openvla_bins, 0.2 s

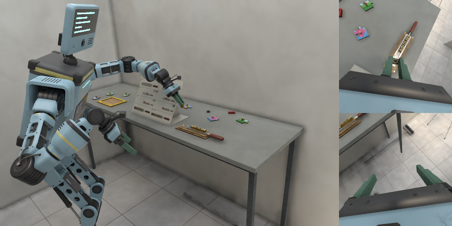R -169 140 1131, 62 63 46, 32 32 -89, 110. L 74 -62 1614, 59 81 1, -45 34 -82, 16. Base. Camera 701, -6 -93 -36

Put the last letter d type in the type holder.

128 128 128 128 128 128 255 142 157 123 129 153 138 19 128 128 128
